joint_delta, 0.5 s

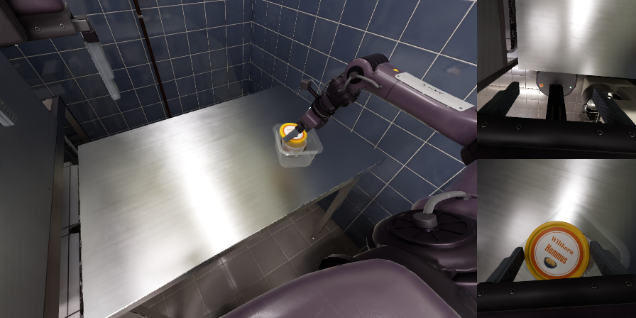R joints 46 87 -43 89 -65 10 68, 519 -492 143, 45 22 -87, 42 -91 -1, 98. L joints 164 -2 -135 80 -76 80 148, 440 41 461, 0 0 -100, 0 -100 0, 110. Torso joints 790. Camera 124 -43 601, 59 -33 -73, -49 -87 0

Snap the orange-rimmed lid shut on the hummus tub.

R511478506438484495462492 L500500500501500500500500
